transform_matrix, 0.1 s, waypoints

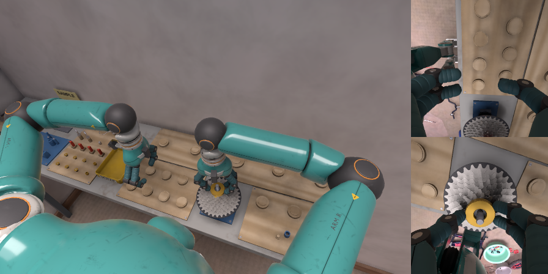R 339 -48 124, 0 1 -100, 32 -95 -1, 37, tips 0 -28 145, 12 26 147, -12 27 147. L 309 172 140, -1 2 -100, 100 -1 -1, 45, tips 0 32 130, 12 -30 131, -12 -31 131. Base. Camera 13 -206 749, 59 31 -74, 36 -93 -10
right matrix: 0.947 0.322 0.005 0.339 0.322 -0.947 0.010 -0.048 0.008 -0.008 -1.000 0.124; gripper: 0.037; thumb: 0.000 -0.028 0.145; index: 0.012 0.026 0.147; middle: -0.012 0.027 0.147
left matrix: 0.007 1.000 -0.011 0.309 1.000 -0.007 0.019 0.172 0.019 -0.011 -1.000 0.140; gripper: 0.045; thumb: 0.000 0.032 0.130; index: 0.012 -0.030 0.131; middle: -0.012 -0.031 0.131
base: 0.000 0.000 0.000

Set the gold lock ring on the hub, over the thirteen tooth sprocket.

right matrix: 0.659 0.752 0.008 0.339 0.752 -0.659 0.014 -0.048 0.016 -0.003 -1.000 0.124; gripper: 0.045; thumb: 0.000 -0.031 0.145; index: 0.012 0.031 0.147; middle: -0.012 0.031 0.147
left matrix: 0.008 1.000 -0.013 0.309 1.000 -0.008 0.009 0.171 0.009 -0.013 -1.000 0.140; gripper: 0.046; thumb: 0.000 0.033 0.130; index: 0.012 -0.031 0.131
